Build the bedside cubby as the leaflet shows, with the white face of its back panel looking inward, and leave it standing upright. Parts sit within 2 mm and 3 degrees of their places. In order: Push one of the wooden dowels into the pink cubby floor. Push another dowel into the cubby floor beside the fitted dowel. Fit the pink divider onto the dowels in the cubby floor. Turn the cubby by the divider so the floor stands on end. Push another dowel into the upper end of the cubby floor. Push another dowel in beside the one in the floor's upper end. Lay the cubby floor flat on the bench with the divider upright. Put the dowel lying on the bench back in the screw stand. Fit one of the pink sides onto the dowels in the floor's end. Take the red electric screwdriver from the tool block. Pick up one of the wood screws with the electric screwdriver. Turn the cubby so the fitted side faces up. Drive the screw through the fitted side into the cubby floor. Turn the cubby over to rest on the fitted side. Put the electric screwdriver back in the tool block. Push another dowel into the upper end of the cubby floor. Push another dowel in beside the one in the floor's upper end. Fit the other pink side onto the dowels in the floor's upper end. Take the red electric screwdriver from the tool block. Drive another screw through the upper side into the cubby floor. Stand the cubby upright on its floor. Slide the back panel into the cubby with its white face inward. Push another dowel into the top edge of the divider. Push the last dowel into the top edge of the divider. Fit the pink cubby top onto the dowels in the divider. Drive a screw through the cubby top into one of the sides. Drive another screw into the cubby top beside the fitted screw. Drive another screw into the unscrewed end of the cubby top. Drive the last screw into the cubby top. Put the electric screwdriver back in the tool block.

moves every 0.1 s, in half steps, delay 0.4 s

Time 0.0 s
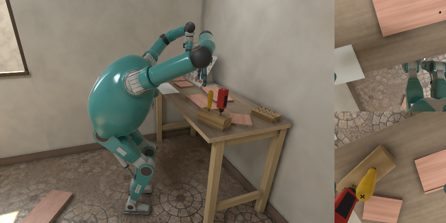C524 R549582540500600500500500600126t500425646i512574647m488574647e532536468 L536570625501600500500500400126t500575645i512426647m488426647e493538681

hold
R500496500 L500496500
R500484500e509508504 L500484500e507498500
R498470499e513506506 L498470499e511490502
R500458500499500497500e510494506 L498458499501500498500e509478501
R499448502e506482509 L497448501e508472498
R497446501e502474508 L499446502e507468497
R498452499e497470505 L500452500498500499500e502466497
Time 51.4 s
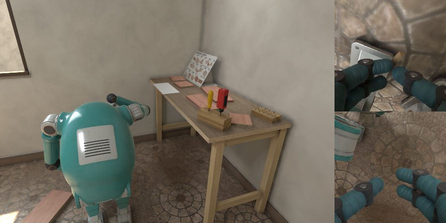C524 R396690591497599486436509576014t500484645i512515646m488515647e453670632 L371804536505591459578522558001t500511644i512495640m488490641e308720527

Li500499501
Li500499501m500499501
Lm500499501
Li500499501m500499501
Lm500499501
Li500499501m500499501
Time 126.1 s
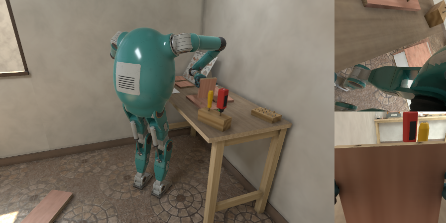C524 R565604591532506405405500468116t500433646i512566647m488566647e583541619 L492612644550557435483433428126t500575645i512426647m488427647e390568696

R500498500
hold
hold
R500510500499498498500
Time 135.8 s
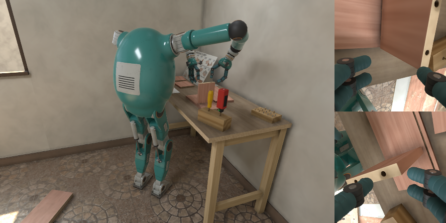C524 R580592590454589504588546493040t500471646i512528647m488528647e584512522 L551594597520587455532451419050t500538646i512470647m488470647e483546673

Li500499500
hold
hold
hold
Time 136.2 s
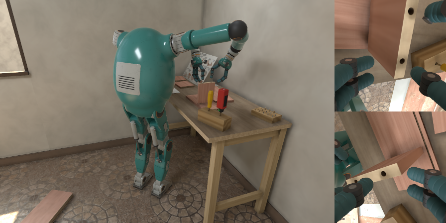C524 R580592590454589504588546493040t500471646i512528647m488528647e584512522 L554592592518589458535454418041t500531646i512473647m488472647e488543667

R502514499 L503512501
R502528499 L504524500
R502530499 L503526498
R502522499 L502520499
R502514499 L500510500
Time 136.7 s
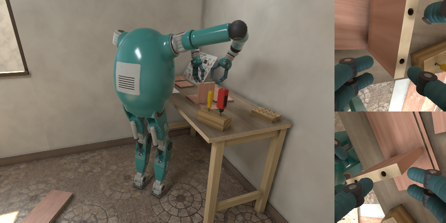C524 R580593590454589504588546493040t500471646i512528647m488528647e584512522 L555593592518589458535454418040t500529646i512472647m488472647e488543667

hold
hold
hold
R500508500 L500508500
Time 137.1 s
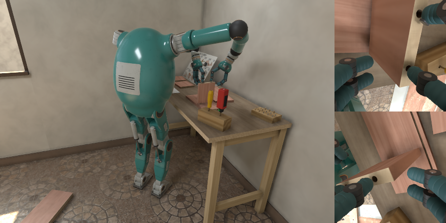C524 R580598590454588504588547493040t500471646i512528647m488528647e586512525 L555597592518589458535454418040t500529646i512472647m488472647e488546666

R500516500 L500516500500498500500
R500518500 L500520500
R500518500 L500524500
R500522500499502498500 L502526499
R500524500t500502500 L502530499
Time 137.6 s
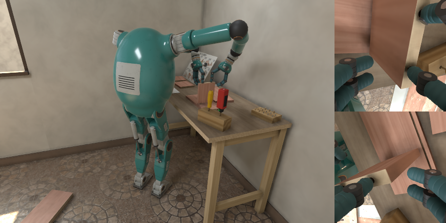C524 R581599590454589504588547493040t500471646i512528647m488528647e586512525 L555598592519589457535454419040t500529645i512472647m488472647e487546666

R500526500 L502532499
R500528500 L502534499t500498501
R497526499t500504501 Lt500497501
R497522499t500506501 L502528496t500496501
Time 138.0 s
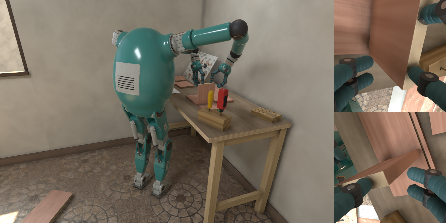C524 R581601590453588504588547493042t500469645i512528647m488528647e587512527 L555600592520588456535452420041t500530645i512472647m488472647e487548667

Lt500495501
Rt500507501
R497522499t500508501 Lt500494502
R497524499t500509501 L502532496
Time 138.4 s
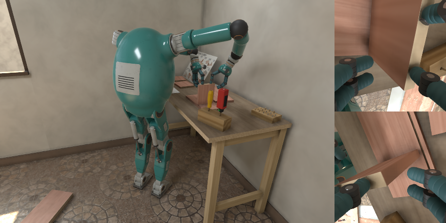C524 R581602590452587505587549493044t500467645i512528647m488528647e588512528 L555601593520587455535450420042t500532645i512472647m488472647e486549667

R497528499t500509501 L502536496t500493501
R497530499t500509501 L502540496
R499532498t500509501 L504542495t500492501
Rt500509501
Rt500510500
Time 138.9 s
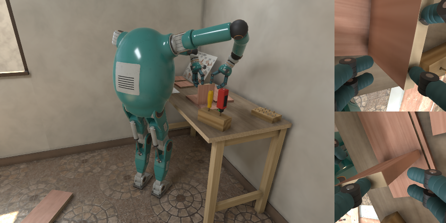C524 R581603590451587505587549493042t500469645i512528647m488528647e588512528 L555601593521586454534449421042t500531646i512472647m488472647e486550668

R497530499 Lt500491500
hold
Rt500511500 Lt500490500
R499532498 L502542496
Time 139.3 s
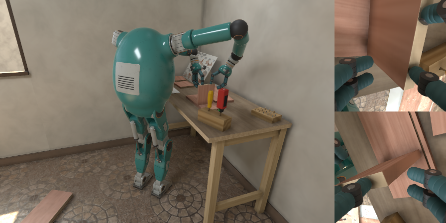C524 R581603590450587505586550493042t500469646i512528647m488528647e588512529 L555602593521586453534448421042t500531646i512472647m488472647e485551668

R499534498t500511500 L502544496t500490500
Rt500512500
Lt500489500
L502544496
Rt500513499 Lt500488500
R497528499 L502540496514500508500
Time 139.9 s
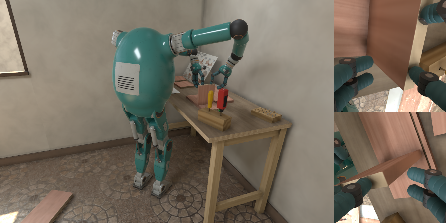C524 R581603590450586505586550494042t500469646i512528647m488528647e588512529 L555602593522585452534448422042t500531646i512472647m488472647e485551668

R499506498498502492500t500514499 L502518496510500506500
R503480498500502496500 L502492499507500505500t500487499
R517458497501508497500 L496464505504500502500
R532446495502518499500t500502499 L485438513499500498500
R557450490500534500500t500492500 L460428530t500504500
R579460485498546501500t500490500 L441428550501502502500t500509500
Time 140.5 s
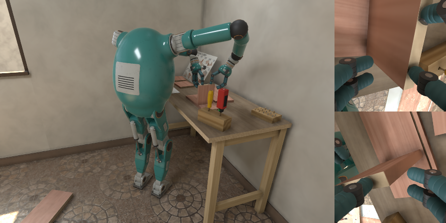C524 R581602590449586504586551493037t500474646i512528647m488528647e587512527 L555601592521585452534447422040t500529647i512472647m488472647e485550669

R580470486498546501500t500492500 L435432556t500509500
R571476487500540500500 L432434555499502503500
R554482490500532500500e494506490 L438440549498502501500
R539488491500524500500 L448448542498504501500t500501500
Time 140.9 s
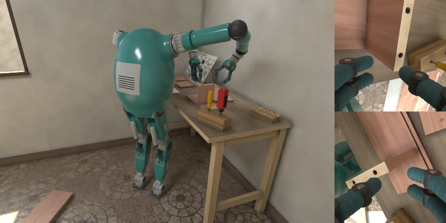C524 R591591589452586515583550477034t500477645i512528647m488528647e582512520 L549588597522585452533447422032t500521645i512472647m488472647e480543678

R521494497500512500500 L459462533
R507502500498504501500 L471474526
L485486513
hold
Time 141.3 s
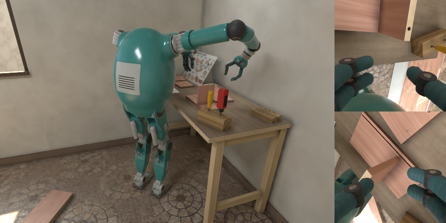C524 R605586587458586528574551455040t500471645i512528647m488528647e581513518 L535573609522585452532448421039t500529645i512472647m488472647e469536689

hold
hold
hold
L501504502
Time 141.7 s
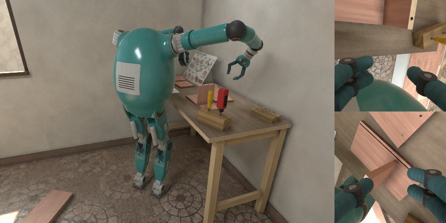C524 R607585587459586529572551452040t500471645i512528647m488528647e581512518 L530568613521585452532447421039t500529645i512472647m488472647e465535692

R500504500
L503504501
hold
hold
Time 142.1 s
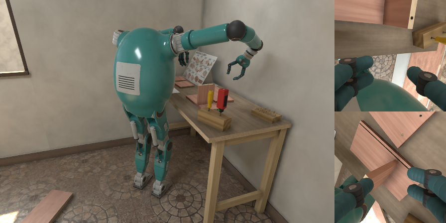C524 R607585587459586529572551452040t500471645i512528647m488528647e581512518 L530568613520585452532448421039t500529645i512472647m488472647e466535692

hold
B500499497
B500496489
L500500500 B500491476
B499485464
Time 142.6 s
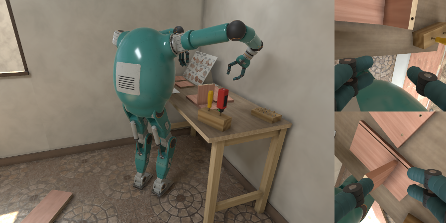C524 R607586586459586529572551452040t500471645i512528647m488528647e581512518 L530569613520585452532447421039t500529645i512472647m488472647e466535692

B499481453
B499477443
B499475435
B498473429
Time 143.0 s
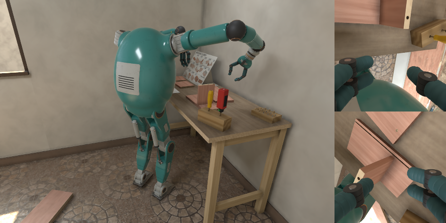C524 R609585572461586532568550446040t500471645i512528647m488528647e579512509 L536568605516585450525447419039t500529645i512472647m488472647e475535690

B498471426
B498470424
B498471425
B498472428
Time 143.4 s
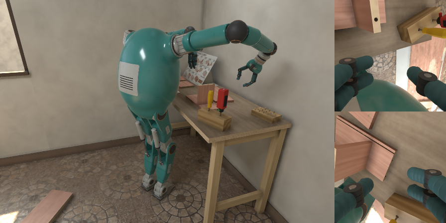C524 R612586542467586539557551435040t500471645i512528647m488528647e570512482 L545569587507585448511447416039t500529645i512472647m488472647e503535680

B498474433
B498477440
B499480448
B499483458
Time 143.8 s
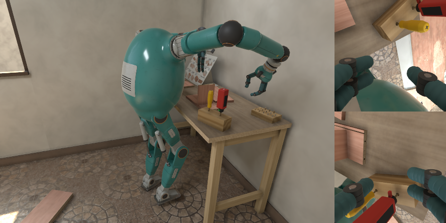C524 R607586502477586545541551424040t500471645i512528647m488528647e552512454 L553569561495585448491448415039t500529645i512472647m488472647e533535662

B500488470
B500493483
hold
hold
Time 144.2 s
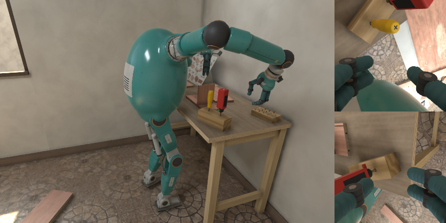C524 R598586475485586548528551419040t500471645i512528647m488528647e536512436 L554569542487585449477448418039t500529645i512472647m488472647e550535645

hold
hold
hold
L506514528511490500500t500502500i500498500m500498500
